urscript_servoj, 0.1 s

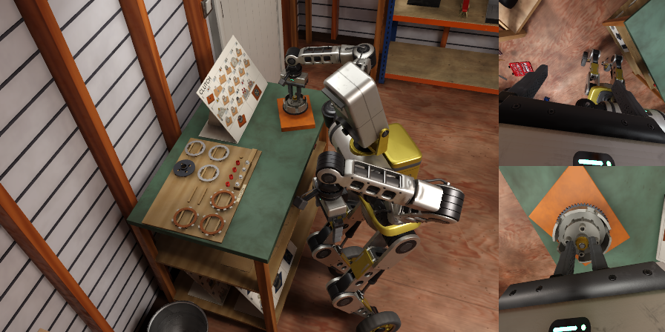R joints 78 137 -88 107 97 -82 -81, 83 -600 119, 0 1 -100, 77 -64 -1, 24. L joints 7 142 28 94 -31 109 -154, 283 287 466, 0 0 -100, 0 -100 0, 110. Torso joints 369. Base. Camera 573 967 1527, -10 -66 -75, -96 26 -10
servoj([1.3536, 2.3996, -1.5313, 1.8676, 1.6964, -1.4283, -1.4157]) # right
rq_move(199) # right
servoj([0.1173, 2.4856, 0.4898, 1.6484, -0.5330, 1.9032, -2.6827]) # left
rq_move(0) # left
set_torso([0.369])
set_base([0.000, 0.000, 0.0000])

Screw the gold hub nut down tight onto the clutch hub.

rq_move(255) # right
set_base([0.000, 0.000, -0.0002])
